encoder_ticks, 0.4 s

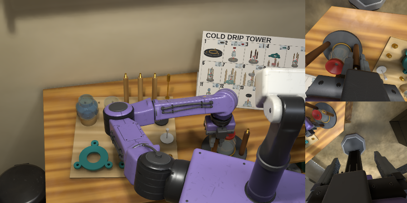R joints 146 42 69 122 101 104 -142, 340 -109 409, 0 0 -100, 0 -100 0, 94. L joints 65 42 101 108 -73 -110 -59, 455 130 121, 0 0 -100, -37 93 0, 19. Torso joints 813. Base. Camera -529 100 1377, 65 17 -74, 28 -96 2
3711,2521,2828,3433,3197,3236,430,94,2791,2525,3202,3277,1216,794,1382,19,813,0,0,2048

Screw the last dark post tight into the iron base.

3711,2521,2828,3431,3197,3237,429,94,2730,2515,3267,3274,1200,748,609,9,813,0,0,2048
